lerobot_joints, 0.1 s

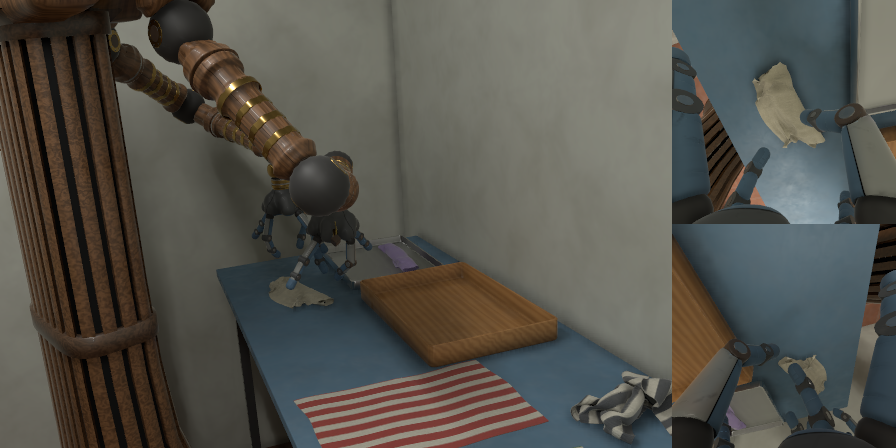R joints 86 53 -124 124 48 -77 -48, 430 -216 151, 2 23 -97, -15 96 22, 25, tips 0 -22 179, 146 0 157, 0 22 179, -146 0 158. L joints 37 65 -118 112 55 -76 -86, 488 58 146, 0 1 -100, 99 14 0, 69, tips 0 45 179, 145 0 159, 0 -44 179, -146 0 157. Torso joints 583. Base. Camera -579 -1548 725, 59 76 -26, 77 -63 -8
{"right_j1.pos": 85.9, "right_j2.pos": 52.9, "right_j3.pos": -124.3, "right_j4.pos": 124.1, "right_j5.pos": 48.3, "right_j6.pos": -77.1, "right_j7.pos": -48.4, "right_grip.pos": 13, "right_thumb_x.pos": 0.0, "right_thumb_y.pos": -22.4, "right_thumb_z.pos": 179.3, "right_index_x.pos": 145.8, "right_index_y.pos": 0.0, "right_index_z.pos": 157.2, "right_middle_x.pos": 0.0, "right_middle_y.pos": 21.9, "right_middle_z.pos": 178.9, "right_ring_x.pos": -145.8, "right_ring_y.pos": 0.0, "right_ring_z.pos": 157.7, "left_j1.pos": 36.6, "left_j2.pos": 65.1, "left_j3.pos": -118.5, "left_j4.pos": 111.5, "left_j5.pos": 55.1, "left_j6.pos": -75.9, "left_j7.pos": -85.8, "left_grip.pos": 35, "left_thumb_x.pos": 0.0, "left_thumb_y.pos": 44.6, "left_thumb_z.pos": 179.1, "left_index_x.pos": 144.8, "left_index_y.pos": 0.1, "left_index_z.pos": 158.7, "left_middle_x.pos": 0.2, "left_middle_y.pos": -44.3, "left_middle_z.pos": 178.9, "left_ring_x.pos": -145.9, "left_ring_y.pos": 0.0, "left_ring_z.pos": 157.4, "t1.pos": 583.3, "forward.pos": 0.0, "left.pos": 0.0, "turn_left.pos": 0.0}

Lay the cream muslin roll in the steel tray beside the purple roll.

{"right_j1.pos": 86.8, "right_j2.pos": 53.5, "right_j3.pos": -123.9, "right_j4.pos": 124.3, "right_j5.pos": 49.5, "right_j6.pos": -76.7, "right_j7.pos": -48.9, "right_grip.pos": 13, "right_thumb_x.pos": 0.0, "right_thumb_y.pos": -22.3, "right_thumb_z.pos": 179.3, "right_index_x.pos": 145.6, "right_index_y.pos": 0.0, "right_index_z.pos": 157.3, "right_middle_x.pos": 0.0, "right_middle_y.pos": 22.6, "right_middle_z.pos": 179.5, "right_ring_x.pos": -146.2, "right_ring_y.pos": 0.0, "right_ring_z.pos": 157.9, "left_j1.pos": 35.0, "left_j2.pos": 66.7, "left_j3.pos": -118.8, "left_j4.pos": 111.3, "left_j5.pos": 56.4, "left_j6.pos": -74.4, "left_j7.pos": -92.7, "left_grip.pos": 36, "left_thumb_x.pos": 0.0, "left_thumb_y.pos": 45.0, "left_thumb_z.pos": 179.1, "left_index_x.pos": 146.4, "left_index_y.pos": 0.1, "left_index_z.pos": 157.9, "left_middle_x.pos": 0.2, "left_middle_y.pos": -45.0, "left_middle_z.pos": 179.5, "left_ring_x.pos": -145.6, "left_ring_y.pos": 0.0, "left_ring_z.pos": 157.8, "t1.pos": 583.3, "forward.pos": 0.0, "left.pos": 0.2, "turn_left.pos": 0.0}
